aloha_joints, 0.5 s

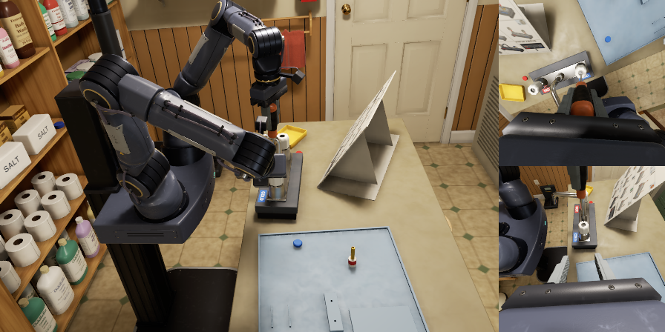R joints 22 10 1 98 23 83 63, 391 -250 284, -1 71 -71, 100 1 0, 48. L joints -19 40 44 77 -36 91 -144, 399 -61 319, 0 -1 -100, -49 -87 0, 29. Torso joints 575. Base. Camera 488 -1055 867, -13 81 -57, 99 10 -10
[-0.330, 0.698, 0.771, 1.349, -0.635, 1.596, -2.519, 0.26, 0.390, 0.174, 0.011, 1.710, 0.400, 1.442, 1.100, 0.44, 0.575, 0.000, 0.000, 0.000]

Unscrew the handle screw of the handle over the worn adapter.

[-0.320, 0.709, 0.769, 1.385, -0.646, 1.567, -2.537, 0.00, 0.390, 0.174, 0.012, 1.711, 0.400, 1.442, 1.099, 0.44, 0.575, 0.000, 0.000, 0.000]
